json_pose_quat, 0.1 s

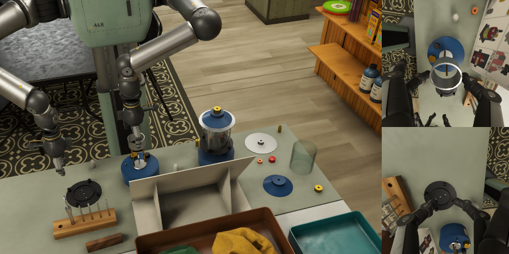R 405 -281 134, 0 0 -100, -100 7 0, 30, tips 0 -25 145, 23 103 129, 0 23 147, -23 103 129. L 400 1 205, -1 -1 -100, 100 5 -1, 58, tips 0 39 145, 23 -81 144, 0 -36 146, -23 -77 145. Base. Camera 1524 -75 1146, -75 19 -63, 26 96 -2
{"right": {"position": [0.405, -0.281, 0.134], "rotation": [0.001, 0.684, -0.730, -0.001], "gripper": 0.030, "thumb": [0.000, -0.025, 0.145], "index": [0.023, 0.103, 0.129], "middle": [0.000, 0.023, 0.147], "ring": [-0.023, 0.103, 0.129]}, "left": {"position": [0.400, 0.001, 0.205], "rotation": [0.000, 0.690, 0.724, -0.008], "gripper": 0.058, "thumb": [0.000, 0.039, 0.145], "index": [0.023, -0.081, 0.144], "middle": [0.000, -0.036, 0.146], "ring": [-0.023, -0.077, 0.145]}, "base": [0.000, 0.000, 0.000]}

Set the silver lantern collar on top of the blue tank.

{"right": {"gripper": 0.031, "thumb": [0.000, -0.025, 0.144], "index": [0.023, 0.102, 0.130], "ring": [-0.023, 0.102, 0.130]}, "left": {"position": [0.399, 0.001, 0.184], "gripper": 0.043, "thumb": [0.000, 0.027, 0.143], "middle": [0.000, -0.019, 0.143]}}
